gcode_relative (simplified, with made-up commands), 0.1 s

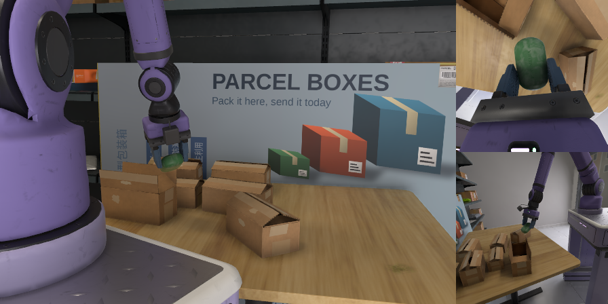R 741 174 933, 30 14 -94, 81 -55 18, 52. Camera 28 -481 1135, 81 56 -19, 57 -82 0

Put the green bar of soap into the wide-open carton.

G91 G1 X0.9 Y3.1 Z1.3 A-0.4 B0.6 C1.2 S41.8
